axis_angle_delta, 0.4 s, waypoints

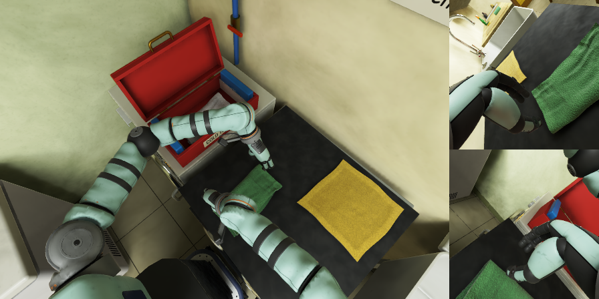R 364 158 965, 0 0 -100, -8 100 0, 36, tips 13 15 104, 18 64 105, 4 64 105. L 569 166 966, 4 1 -100, -8 100 0, 36, tips 13 -15 104, 18 -64 105, 3 -64 105. Base. Camera 322 -15 1693, 24 37 -90, 76 -65 -7

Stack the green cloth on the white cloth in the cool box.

right position: 1.1 0.3 -9.6; rotation: -0.99 -0.05 -0.12 9.0; gripper: 3.6; thumb: 0.0 -0.1 0.0; index: 0.0 0.1 -0.1
left position: 0.9 0.9 -9.7; rotation: -0.98 0.16 -0.15 9.2; gripper: 3.6; thumb: 0.0 0.0 0.0; index: 0.0 -0.1 0.0; middle: 0.0 0.0 0.0
base: 0.0 0.0 0.0
